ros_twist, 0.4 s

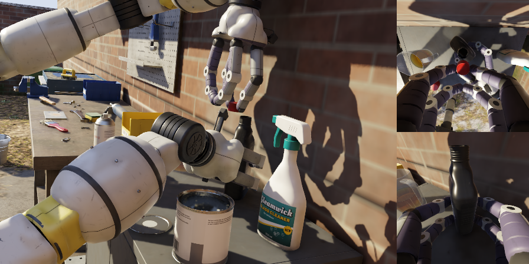R 840 323 78, 34 85 -41, 93 -38 0, 51, tips 30 -41 233, 29 35 232, -29 38 233, -29 -35 232. L 792 310 266, -7 -5 -100, 55 -84 0, 32, tips 29 29 234, 29 -29 234, -29 -10 228, -29 10 228. Camera 872 -703 390, -14 97 -21, 98 16 10

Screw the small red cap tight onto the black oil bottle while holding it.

right_twist: {linear: {x: 0.000, y: 0.000, z: 0.000}, angular: {x: 0.00, y: 0.00, z: 0.00}}
right_gripper: {position: 0.036}
right_thumb: {thumb_x: 0.000, thumb_y: 0.000, thumb_z: 0.000}
right_index: {index_x: 0.000, index_y: 0.000, index_z: 0.000}
right_middle: {middle_x: 0.000, middle_y: 0.000, middle_z: 0.000}
right_ring: {ring_x: 0.000, ring_y: 0.000, ring_z: 0.000}
left_twist: {linear: {x: 0.064, y: 0.042, z: -0.016}, angular: {x: 0.00, y: 0.00, z: 0.00}}
left_gripper: {position: 0.017}
left_thumb: {thumb_x: 0.000, thumb_y: 0.000, thumb_z: 0.000}
left_index: {index_x: 0.000, index_y: 0.000, index_z: 0.000}
left_middle: {middle_x: 0.000, middle_y: 0.000, middle_z: 0.000}
left_ring: {ring_x: 0.000, ring_y: 0.000, ring_z: 0.000}
